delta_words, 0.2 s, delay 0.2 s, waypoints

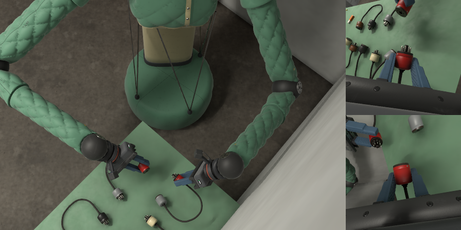R -75 1415 360, 74 66 -13, -63 60 -49, 31. L 60 1414 310, -77 63 -10, 40 60 69, 30. Camera 1502, 2 93 37, 100 -2 0

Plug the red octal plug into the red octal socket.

R right 10 up 6 away 6 tipaway 9 cw 1 tipright 12 close 31 L left 14 up 6 near 6 tipnear 13 cw 7 tipleft 9 close 30
